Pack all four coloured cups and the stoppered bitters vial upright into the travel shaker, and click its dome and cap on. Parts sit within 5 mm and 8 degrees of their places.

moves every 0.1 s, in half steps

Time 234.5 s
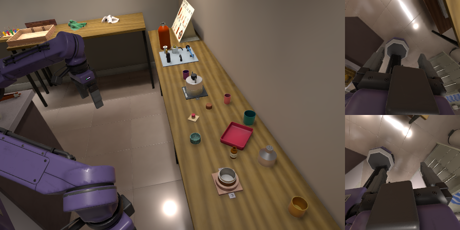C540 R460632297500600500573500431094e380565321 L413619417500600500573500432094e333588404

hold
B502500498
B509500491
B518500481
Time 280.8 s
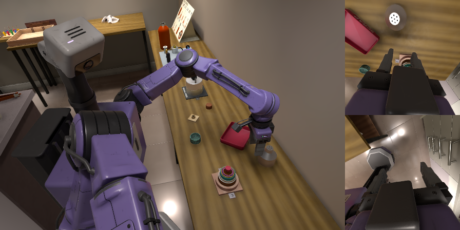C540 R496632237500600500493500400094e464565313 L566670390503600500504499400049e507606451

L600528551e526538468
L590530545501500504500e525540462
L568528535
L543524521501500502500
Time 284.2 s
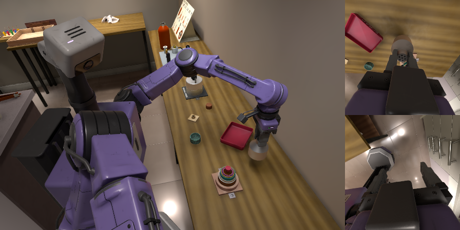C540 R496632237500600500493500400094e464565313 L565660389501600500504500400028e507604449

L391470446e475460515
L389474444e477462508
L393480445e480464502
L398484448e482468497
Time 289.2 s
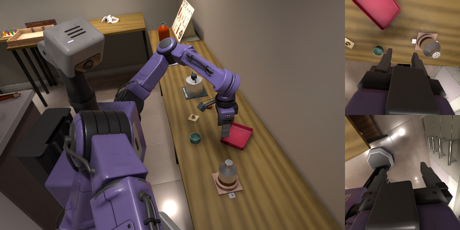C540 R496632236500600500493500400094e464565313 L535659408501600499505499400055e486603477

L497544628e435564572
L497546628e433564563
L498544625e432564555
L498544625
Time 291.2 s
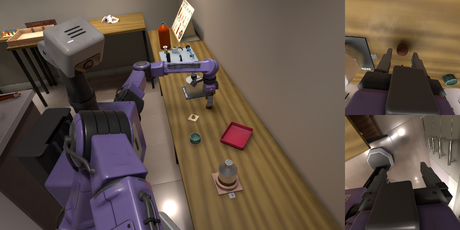C540 R496632237500600500493500400094e464565313 L534692496500600500505500400055e450636497

hold
L500508500500500500492
L500518500
L500530500
L500536500
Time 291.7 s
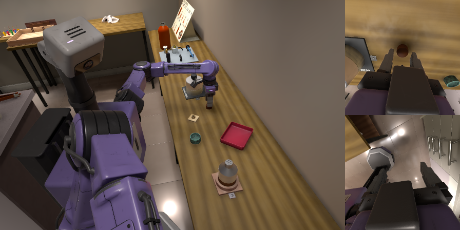C540 R496632237500600500493500400094e464565313 L534694496500600500505500400047e450636497

L500532500
L500524500
L499512498
L499506498
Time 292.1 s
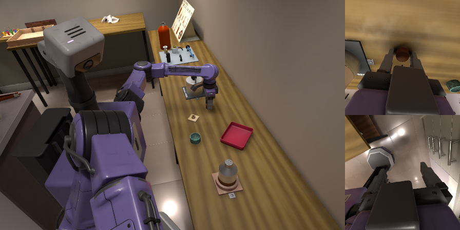C540 R496632237500600500493500400094e464565313 L534699496500600500505500400047e450636497

hold
L500502500
L500500500500500500466
hold
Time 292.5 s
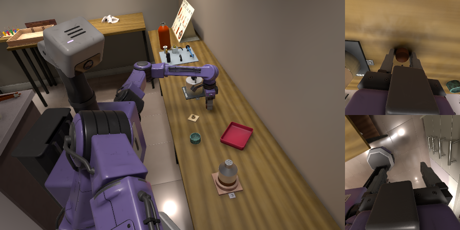C540 R496632237500600500493500400094e464565313 L534699496500600500505500400035e450636497

hold
L500500500
L499498498
L500490492
L501480481
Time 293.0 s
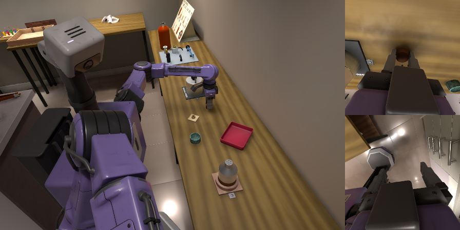C540 R496632237500600500493500400094e464565313 L534698495500600500505500400034e450636497

L501470452
L501464423
L502460396
L502458383
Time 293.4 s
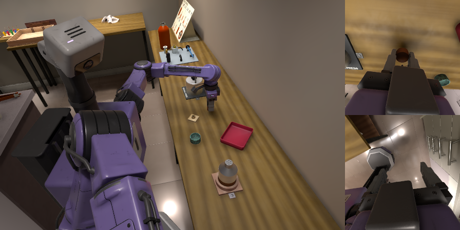C540 R496632237500600500493500400094e464565313 L534692482501600500505500400034e451635497

L502458377
L500460375
L500462375
L500462375
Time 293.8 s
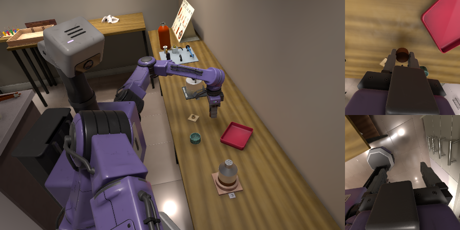C540 R496632237500600500493500400094e464565313 L535685460500600501505500400034e457630496

L502460375
L501460373
L502460375e568448470
L501460373
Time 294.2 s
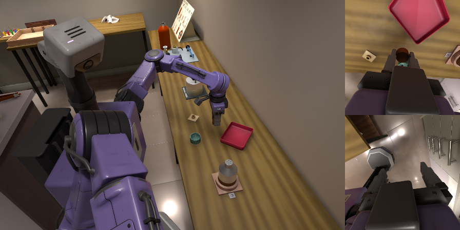C540 R496632237500600500493500400094e464565313 L535678438500600501505501400034e469621492

L502462375
L501462373
L502460375e573440436
L501458373e571442428
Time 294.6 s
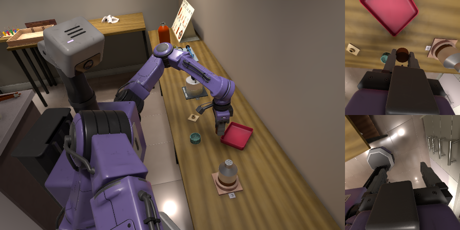C540 R496632237500600500493500400094e464565313 L535672417500600501505501400034e482610483

L502460375e566446423
L504460374e563450415
L503462372e557452409
L503462372e554456404
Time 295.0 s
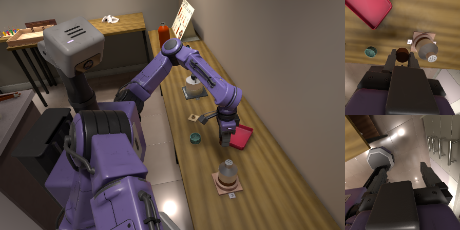C540 R496632237500600500493500400094e464565313 L535665395500600501505501400034e493601469

L502466377e545462404
L501470387e538470408
L502484412e528482430
L502494441
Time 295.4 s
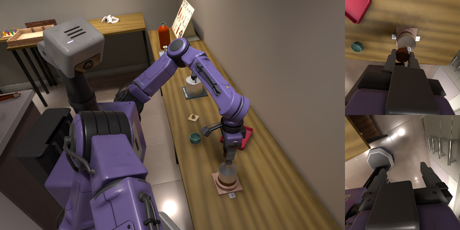C540 R496632236500600500493500400094e464565313 L535661376500600501505501400034e500595453

L502500470
hold
L501500498
hold
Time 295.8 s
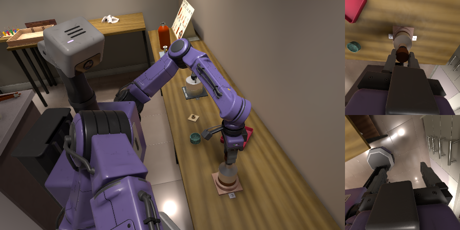C540 R496632237500600500493500400094e464565313 L536661374500600500505500400034e501594450

hold
L499508498
L498518499
L498526499
L498528501
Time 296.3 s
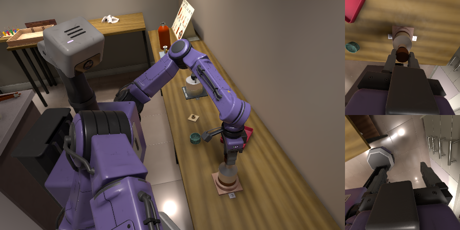C540 R496632236500600500493500400094e464565313 L535663374500600500505500400034e502595450

L500530500
L500530500
L500530500
L500528500e509518502
